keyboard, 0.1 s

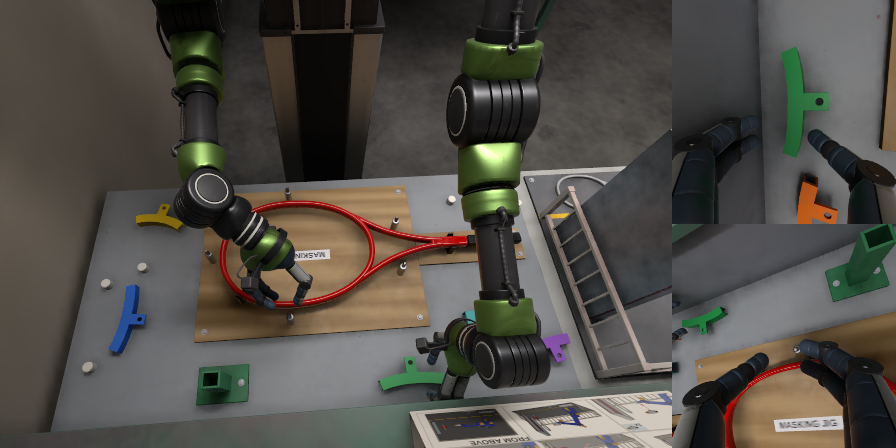R -79 684 202, 19 88 -43, -97 24 6, 31, tips 0 -25 145, 12 24 147, -12 24 147. L 205 770 80, -20 93 -30, 4 31 95, 49, tips 0 34 146, 12 -33 147, -12 -33 147. Base. Camera 825, 2 89 46, 100 -2 0

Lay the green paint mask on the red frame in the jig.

L> d1 f9 w1 x6 thumb 0 -4 0 index 0 5 0 middle 0 5 0
